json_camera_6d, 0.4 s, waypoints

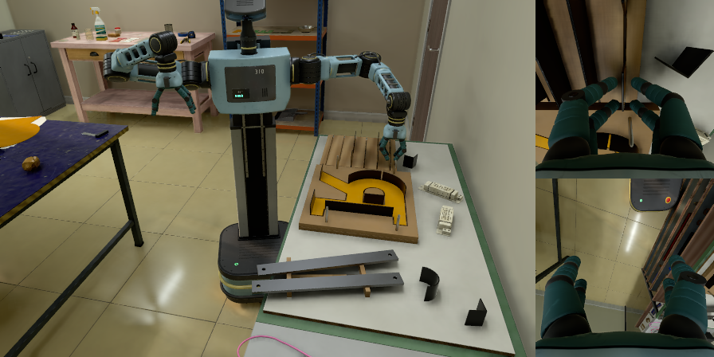R -323 -238 1364, 3 86 50, 100 -6 3, 112, tips 19 -66 131, 19 66 131, -19 66 131, -19 -66 131. L 486 -91 1556, 3 87 50, 97 9 -23, 16, tips 18 16 131, 19 -17 131, -19 -15 131, -19 15 131. Base. Camera 794, -3 -86 -50
{"right": {"position": [-0.323, -0.238, 1.364], "rotation": [-0.055, -0.502, 0.863, 0.998, -0.055, 0.032], "gripper": 0.112, "thumb": [0.019, -0.066, 0.131], "index": [0.019, 0.066, 0.131], "middle": [-0.019, 0.066, 0.131], "ring": [-0.019, -0.066, 0.131]}, "left": {"position": [0.486, -0.091, 1.556], "rotation": [0.245, -0.492, 0.835, 0.969, 0.095, -0.229], "gripper": 0.016, "thumb": [0.018, 0.016, 0.131], "index": [0.019, -0.017, 0.131], "middle": [-0.019, -0.015, 0.131], "ring": [-0.019, 0.015, 0.131]}, "base": [0.000, 0.000, 0.000]}

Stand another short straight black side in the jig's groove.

{"right": {"position": [-0.323, -0.239, 1.364], "rotation": [-0.055, -0.503, 0.863, 0.998, -0.055, 0.032], "gripper": 0.112, "thumb": [0.019, -0.066, 0.131], "index": [0.019, 0.066, 0.131], "middle": [-0.019, 0.066, 0.131], "ring": [-0.019, -0.066, 0.131]}, "left": {"position": [0.486, -0.083, 1.561], "rotation": [0.245, -0.492, 0.836, 0.969, 0.096, -0.228], "gripper": 0.004, "thumb": [0.018, 0.008, 0.131], "index": [0.019, -0.012, 0.131], "middle": [-0.019, -0.007, 0.131], "ring": [-0.019, 0.007, 0.131]}, "base": [0.000, 0.000, 0.000]}
